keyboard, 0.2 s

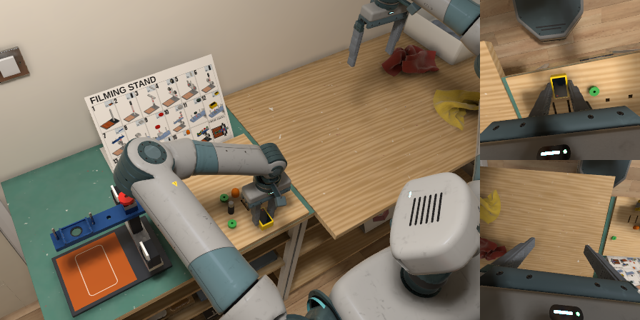R 401 776 1063, 0 100 0, -90 0 -44, 128. L 88 1082 693, 0 100 0, -88 0 -48, 39. Camera 1123, 1 76 64, 100 -2 0

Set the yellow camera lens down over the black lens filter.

L> a14 r25 s5 q3 x10
